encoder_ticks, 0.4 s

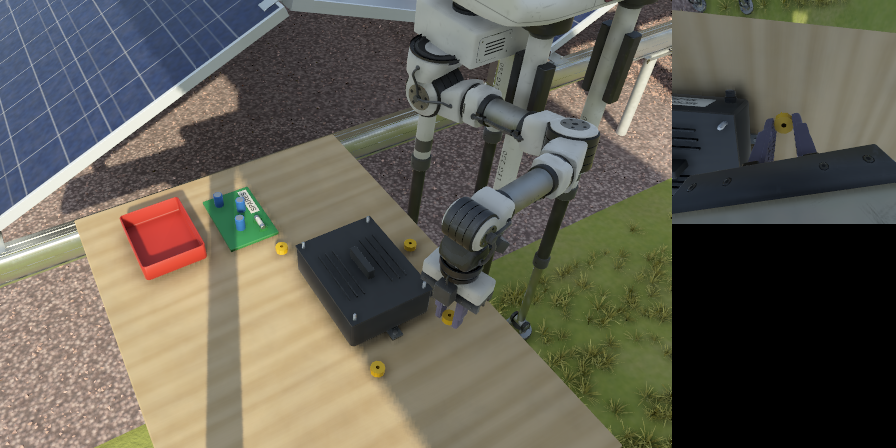R joints -101 98 81 88 82 99 -5, 547 462 69, 0 0 -100, -28 96 0, 23. Torso joints 558. Base. Camera 1036 902 914, -36 -61 -70, -86 51 0
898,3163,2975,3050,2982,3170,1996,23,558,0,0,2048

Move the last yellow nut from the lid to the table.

891,3120,2998,3074,3027,3144,2421,15,558,0,0,2048
